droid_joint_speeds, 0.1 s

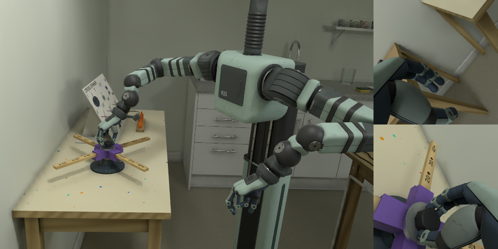R joints 60 71 106 114 48 35 -62, 480 -311 103, 1 1 -100, 100 -3 0, 25, tips 10 20 104, 20 58 106, 5 57 105, -9 34 51. L joints 121 117 49 139 54 14 -103, 302 319 117, -1 1 -100, -88 48 1, 34, tips 12 -16 104, 20 -63 106, 5 -63 105, -8 -34 56. Torso joints 795. Base. Camera 877 919 620, -50 -81 -31, -86 51 7

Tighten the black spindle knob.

[0.20, -0.40, -0.04, -0.05, 1.07, 0.52, 1.66, 0.86, 0.001, -0.046, 0.015, 0.003, 0.022, 0.011, 0.001, 0.021, 0.012, 0.000, 0.000, 0.000, -0.01, 0.02, 0.01, 0.01, 0.01, 0.00, 0.00, 0.56, 0.000, 0.000, 0.000, 0.000, 0.000, 0.000, 0.000, 0.000, 0.000, 0.000, 0.000, 0.000, 0.000, 0.000, 0.000, 0.00]
